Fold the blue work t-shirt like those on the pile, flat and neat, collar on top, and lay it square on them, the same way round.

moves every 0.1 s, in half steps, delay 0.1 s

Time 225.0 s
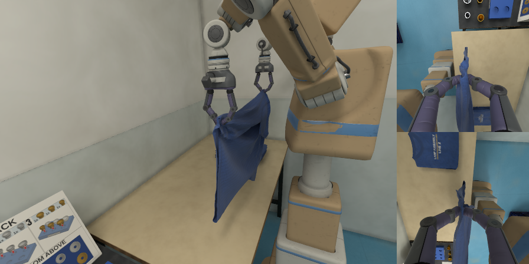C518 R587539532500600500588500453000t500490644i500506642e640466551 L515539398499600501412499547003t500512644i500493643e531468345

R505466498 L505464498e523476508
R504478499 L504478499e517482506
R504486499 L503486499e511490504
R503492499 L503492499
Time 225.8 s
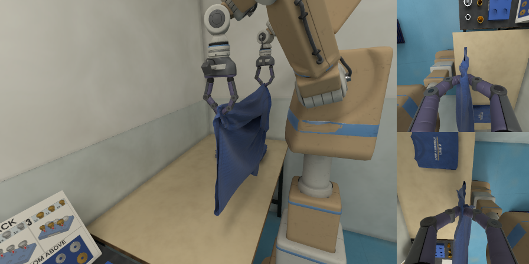C518 R587533532500600500588500453000t500490644i500506642e640464548 L515534398500600500412500547003t500512644i500493643e535464346

hold
R504498499
hold
hold
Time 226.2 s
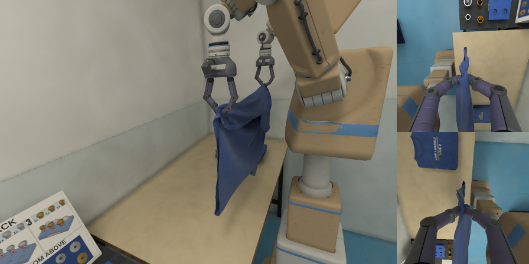C518 R587533532500600500588500453000t500490644i500506642e641464548 L515534398500600500412500547003t500512644i500493643e535464346

hold
hold
hold
hold
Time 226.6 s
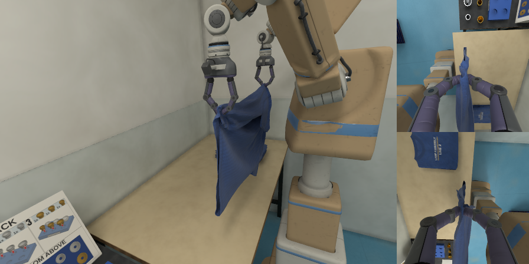C518 R587533532500600500588500453000t500490644i500506642e641464548 L515534398500600500412500547003t500512644i500493643e535464346

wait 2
R503504499 L503502499
R502508501 L503508499
R502514501 L500514500
R500520500 L499520502
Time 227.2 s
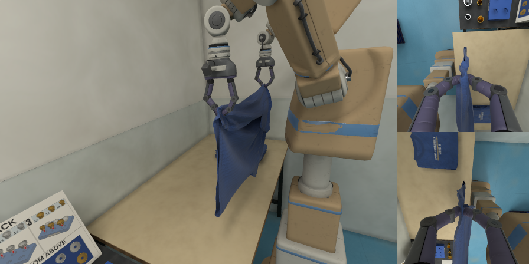C518 R587535532500600500588500453000t500490644i500506642e640464549 L516535398500600500412500547003t500512644i500493643e534465346

R497524503 L497524503
R494526504 L492526504
R487528506501500503500 L487526506502500501500
R482526511 L482526509503500503500
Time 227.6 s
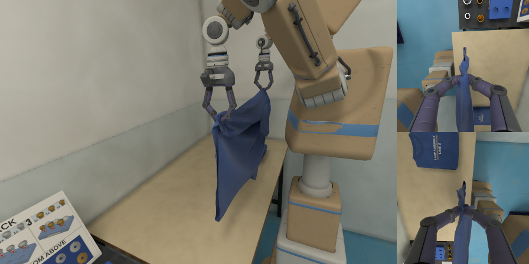C518 R586540533500600500588500453000t500490644i500506642e638467551 L514540399500600500412500547003t500512644i500493643e531467346

R473526516503500503500 L472526514502500505500
R464526519502500505500 L464526519502500505500
R461528522502500507500 L461528522502500505500
R461532522504500508500 L461532522504500508500e480508523
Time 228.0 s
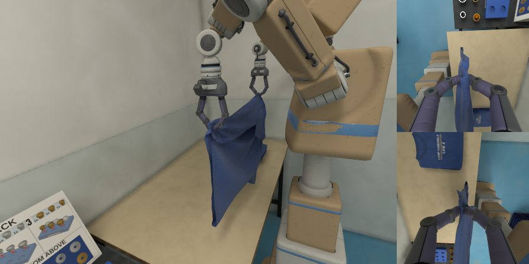C518 R578548537497600501588503453000t500490644i500506642e631470554 L506548403497600502412497547003t500512644i500493643e525471351

R463534521506500508500 L463534521506500508500
R464534519506500508500 L464532519505500510500
R464534519505500510500 L464534519505500510500
R464536519503500510500e473516505 L464534519506500508500t500480490
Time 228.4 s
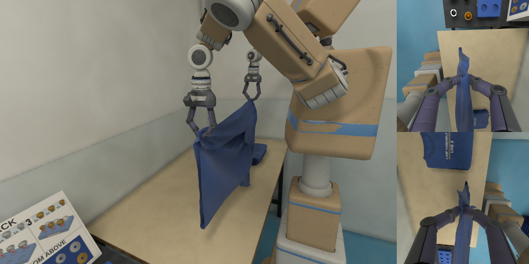C518 R569556542492600504588509453000t500490644i500506642e625474556 L497556408492600504412491547003t500512644i500493643e520474355

R464536519504500508500 L464534519504500508500e469532517
R464534519506500508500 L464536519504500508500
R464536519505500510500e472534514 L464536519506500508500
R466536520503500510500e473540516 L464534519505500510500e473536516
